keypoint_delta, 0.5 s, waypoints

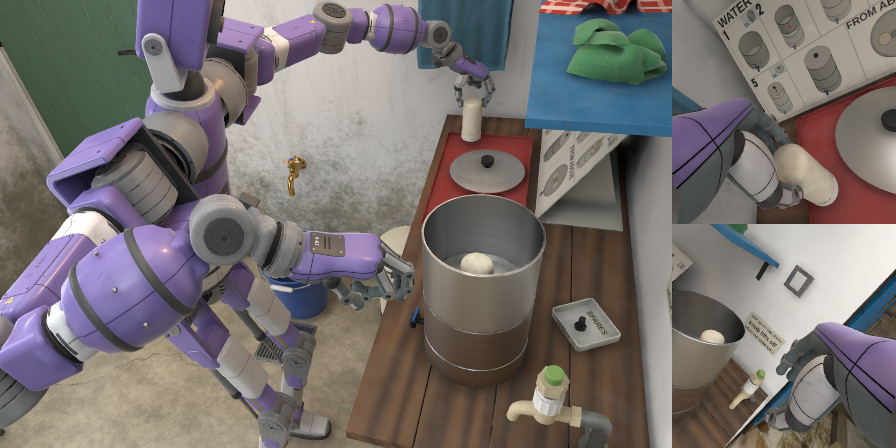R -12 530 456, 31 95 1, 95 -31 3, 42, tips 15 18 124, 23 75 126, 6 75 125, -10 40 66. L 283 785 1339, 0 100 0, -100 0 5, 44, tips 15 -18 124, 25 -77 126, 6 -75 125, -10 -43 56. Base. Camera 921, -8 66 75, 99 12 0

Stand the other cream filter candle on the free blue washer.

R500500500504499500495501500t500500500m500499500r500500500 L484472448520501502489500499t503473494i498516497m500511497r500499499 B500500500
